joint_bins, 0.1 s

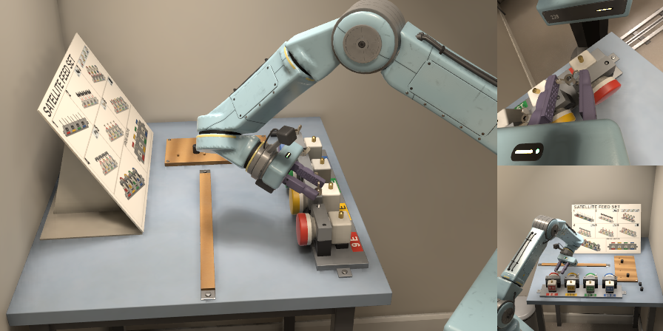R joints -14 56 3 81 -54 140 -49, 474 123 109, -88 -23 -41, -23 97 -4, 30. Torso joints 512. Base. Camera -3 929 692, 53 -69 -49, -80 -61 -1

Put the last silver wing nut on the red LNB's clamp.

128 128 128 128 128 128 127 71 128 128 128 128
